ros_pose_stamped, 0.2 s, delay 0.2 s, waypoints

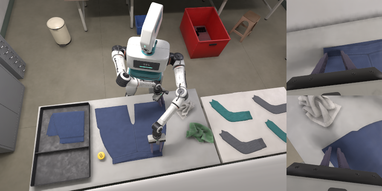R 306 185 24, 19 33 -93, 86 -50 0, 24. L 720 162 35, 45 12 -88, 26 -97 0, 55. Base. Camera 962 -7 1429, -46 1 -89, -11 99 7
right_pose: {position: {x: 0.3058, y: 0.1845, z: 0.0239}, orientation: {x: -0.851, y: -0.489, z: -0.166, w: 0.097}}
right_gripper: {position: 0.0240}
left_pose: {position: {x: 0.7196, y: 0.1618, z: 0.0349}, orientation: {x: -0.963, y: -0.125, z: -0.239, w: 0.032}}
left_gripper: {position: 0.0550}
base: {forward: 0.0000, left: 0.0000, turn_left: 0.000}

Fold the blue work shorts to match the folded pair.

right_pose: {position: {x: 0.3091, y: 0.1827, z: 0.0212}, orientation: {x: -0.851, y: -0.489, z: -0.166, w: 0.097}}
right_gripper: {position: 0.0150}
left_pose: {position: {x: 0.7196, y: 0.1618, z: 0.0349}, orientation: {x: -0.963, y: -0.125, z: -0.235, w: 0.031}}
base: {forward: -0.0006, left: 0.0000, turn_left: 0.000}
